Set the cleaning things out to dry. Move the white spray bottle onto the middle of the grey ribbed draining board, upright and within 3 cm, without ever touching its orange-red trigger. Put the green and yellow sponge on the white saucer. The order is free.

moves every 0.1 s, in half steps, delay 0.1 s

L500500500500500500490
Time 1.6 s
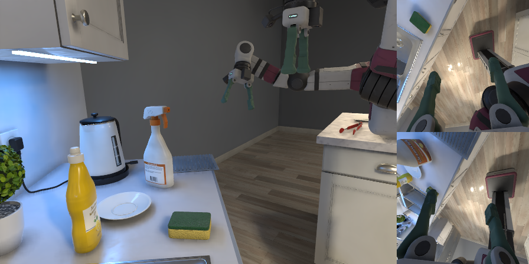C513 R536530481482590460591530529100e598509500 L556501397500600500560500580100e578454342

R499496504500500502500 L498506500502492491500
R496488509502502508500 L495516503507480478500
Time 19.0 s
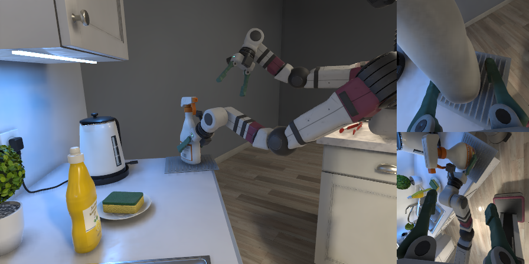C513 R531515495454585474581552526100e602507508 L489573498457565563582500557088e560550427

hold
hold
L509494486
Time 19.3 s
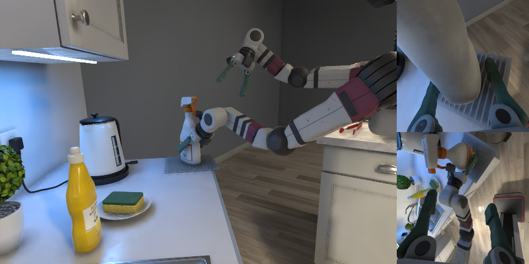C513 R531515495454585474581552526100e602507508 L489573498457565563582500557088e560550427

L520486471500500500512
L529480457
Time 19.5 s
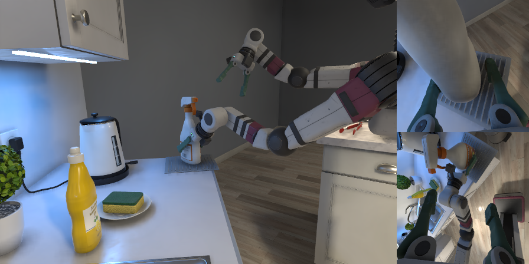C513 R531515495454585474581552526100e602507508 L490572496456565562582500557088e562553425

L539474444
L548470432
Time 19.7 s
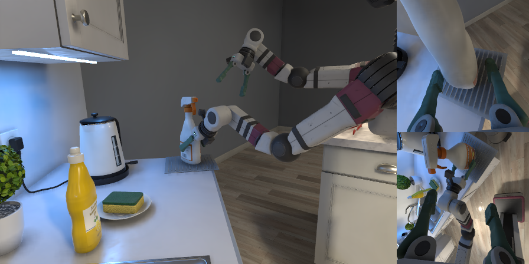C513 R531515495454585473581552526100e602507508 L493570493456565563582500557088e563555424

L553466425500500500500
L555464422
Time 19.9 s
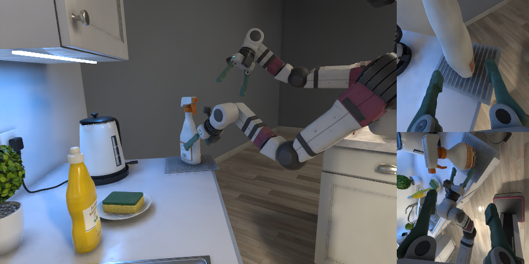C513 R531515495454585473581552526100e602507508 L499566483456564563582500557094e568562418

L552466427
L540474442
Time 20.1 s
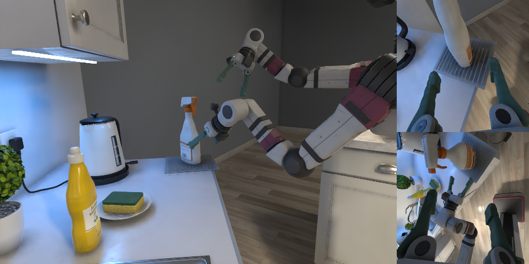C513 R531515495454585473581552526100e602507508 L504563477456564563582500558100e570564416

L526484461
L512492481
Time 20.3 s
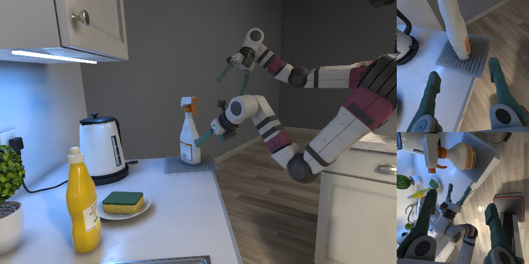C513 R531515495454585474581552526100e602507508 L509559469456564563582500558100e572567413

L503498495
hold
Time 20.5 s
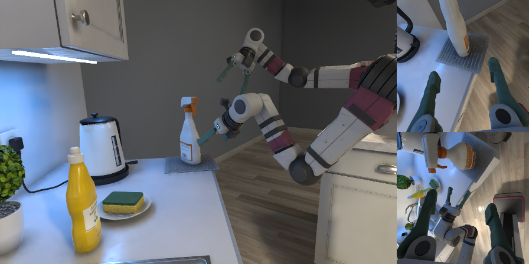C513 R531515495454585474581552526100e602507508 L510558468456564563582500557100e572567413

hold
hold
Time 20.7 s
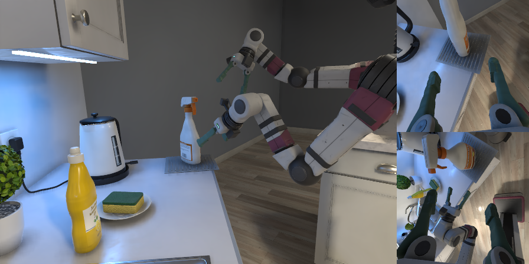C513 R531515495454585474581552526100e602507508 L510559468456565563582500557100e572567413

hold
hold
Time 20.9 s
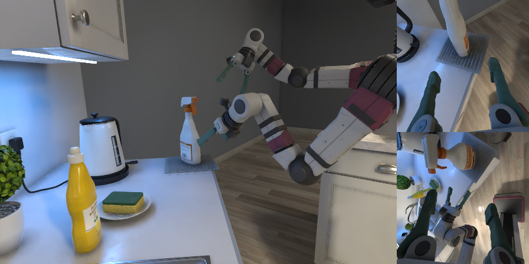C513 R531515495454585474581552526100e602507508 L510559468456565563582500557100e572567413

hold
hold
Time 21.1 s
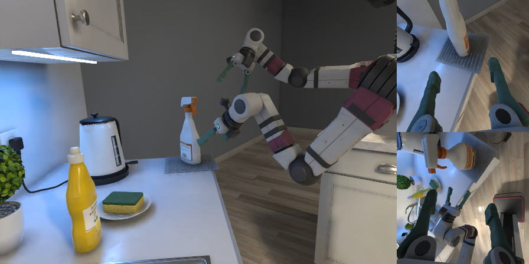C513 R531515495454585474581552526100e602507508 L510559468456565563582500557100e572567413

hold
hold
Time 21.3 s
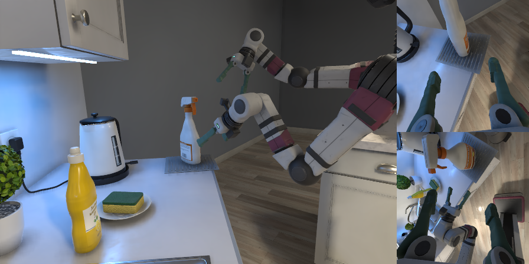C513 R531515495454585474581552526100e602507508 L510559468456565563582500557100e572567413

hold
hold
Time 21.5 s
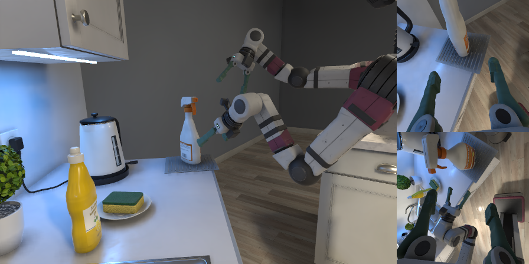C513 R531515495454585474581552526100e602507508 L510559468456565563582500557100e572567413

done
